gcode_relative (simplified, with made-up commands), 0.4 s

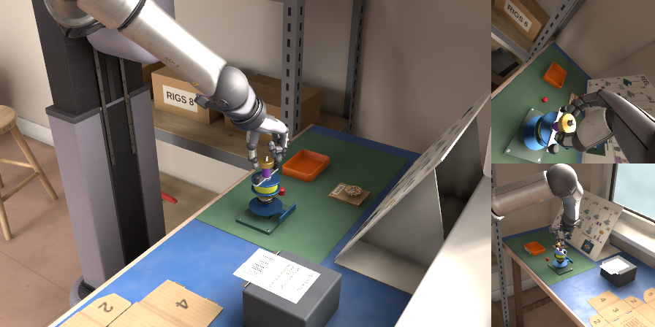R 445 -78 132, -1 -1 -100, 30 95 -1, 37, tips 13 15 104, 20 64 105, 5 64 105, -8 34 55. Base. Camera 931 -831 652, -50 70 -51, 82 57 -1

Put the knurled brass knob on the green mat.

G91 G1 X0.6 Y-0.1 Z0.3 A0.2 B-0.3 C-48.2 S36.6
